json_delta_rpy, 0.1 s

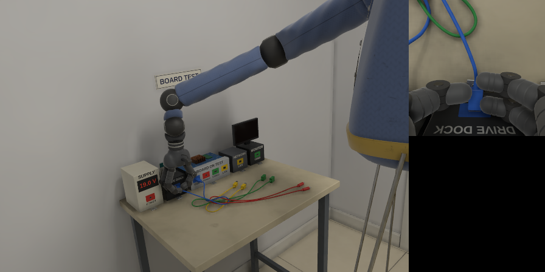R 837 -129 41, 4 3 -100, 28 96 3, 6, tips 0 -17 159, 15 8 160, -15 15 160. Base. Camera 53 648 585, 60 -74 -29, -79 -60 -10

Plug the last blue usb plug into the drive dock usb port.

{"arm": {"position": {"x": -1.3, "y": -0.2, "z": 0.0}, "grip": 0.00, "thumb": {"thumb_x": 0.0, "thumb_y": -11.0, "thumb_z": 8.0}, "index": {"index_x": 0.0, "index_y": 14.0, "index_z": 7.0}, "middle": {"middle_x": 0.0, "middle_y": 12.0, "middle_z": 6.0}}}
